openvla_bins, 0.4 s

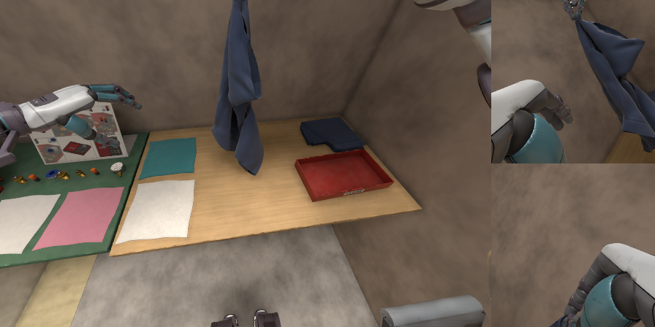R -14 -415 357, -33 27 90, -58 -81 3, 0, tips 21 45 153, 26 62 154, 9 55 79. L -342 -112 467, 32 16 93, -48 88 2, 100, tips 21 2 154, 30 -118 155, 6 -119 155. Base. Camera 695, 0 -64 -77

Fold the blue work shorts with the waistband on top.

128 128 128 128 128 128 0 128 128 128 128 128 128 128 128 128 128 128 128 128 128 128 214 128 128 128 128 128 128 128 128 128 128 128 128
